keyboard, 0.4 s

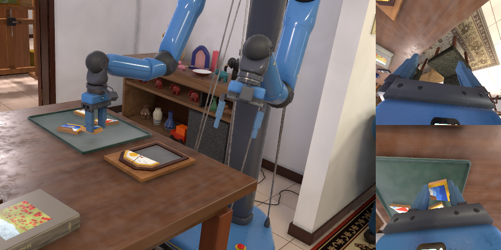R -269 492 1253, 0 100 0, -52 0 -86, 46. L 165 355 982, -17 94 -29, 98 14 -12, 94. Base. Camera 558, 3 34 94, 100 -10 0

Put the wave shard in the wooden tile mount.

R> d48 r2 s6 q38 x11
